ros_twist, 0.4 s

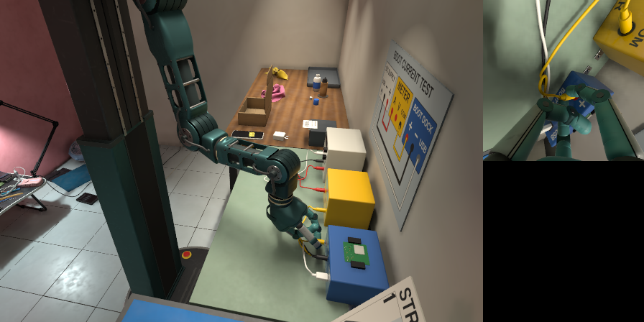R 489 -129 39, 65 3 -76, 76 3 65, 21, tips 0 29 104, 11 7 151, -11 7 151. Base. Camera 447 -690 629, -22 81 -54, 97 25 -2

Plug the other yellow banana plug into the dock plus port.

twist: {linear: {x: 0.025, y: 0.002, z: 0.000}, angular: {x: 0.00, y: 0.00, z: 0.00}}
gripper: {position: 0.005}
thumb: {thumb_x: 0.000, thumb_y: 0.000, thumb_z: 0.000}
index: {index_x: 0.000, index_y: 0.000, index_z: 0.000}
middle: {middle_x: 0.000, middle_y: 0.000, middle_z: 0.000}
cmd_vel: {linear: {x: 0.000, y: 0.000}, angular: {z: 0.000}}
